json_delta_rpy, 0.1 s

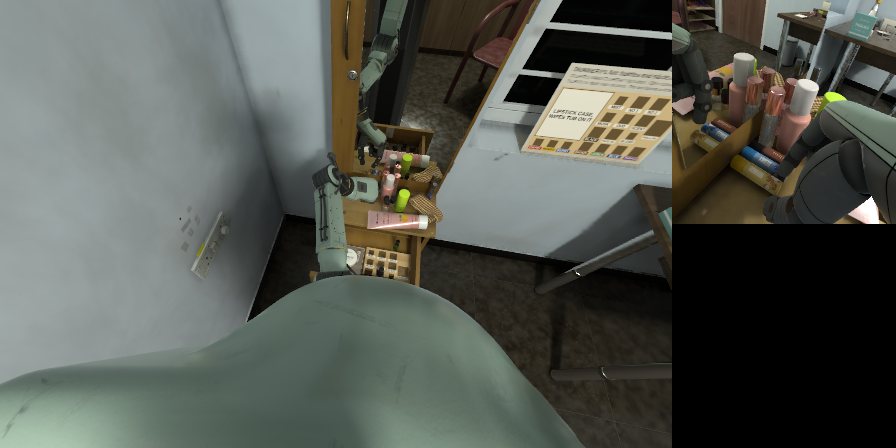R 723 71 187, 37 7 -93, 24 -97 2, 13, tips 19 33 149, 21 80 150, 8 52 89, -14 49 79. Base. Camera 95 17 1005, 50 13 -86, 25 -97 0

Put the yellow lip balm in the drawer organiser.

{"arm": {"position": {"x": 6.2, "y": -0.2, "z": -0.9}, "rotation": {"roll": 0.1, "pitch": 0.5, "yaw": -2.2}, "grip": 0.11}}
